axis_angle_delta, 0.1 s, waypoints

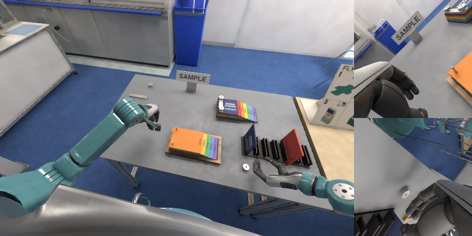R 386 -271 75, 88 26 -40, -44 77 -46, 20, tips 16 29 125, 21 64 125, 4 65 125. L 447 196 110, 0 0 -100, -100 1 0, 29, tips 15 -25 125, 21 -69 125, 4 -69 126. Base. Camera 104 16 636, 60 13 -79, 21 -98 0

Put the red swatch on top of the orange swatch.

right position: 0.2 -2.6 0.0; rotation: 0.60 0.31 -0.74 8.6; gripper: 2.1; thumb: 0.1 0.0 0.0; index: 0.0 0.0 0.0; middle: 0.1 0.0 0.0
left position: 0.0 0.0 0.0; rotation: 0.07 -0.18 0.98 0.5; gripper: 3.0; thumb: 0.0 0.1 -0.1; index: 0.0 0.0 0.0; middle: 0.0 0.0 0.0
base: 0.0 -0.1 0.0
